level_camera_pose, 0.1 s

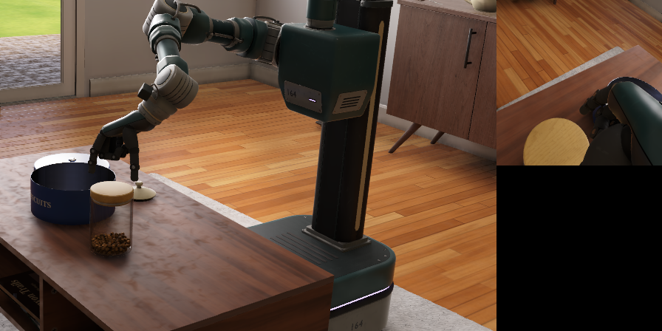R -243 587 1636, -10 95 -31, -94 1 34, 59, tips 15 -5 125, 15 94 126, 6 43 74, -10 40 66, -21 39 59. Camera 1182, 2 32 95, 100 -7 0
R439647659490595469406501534059t500500500i500500500m500500500r500500500l500500500

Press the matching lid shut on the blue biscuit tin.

R435641670487595470409501541043t500512500i500489500m500500499l500500499
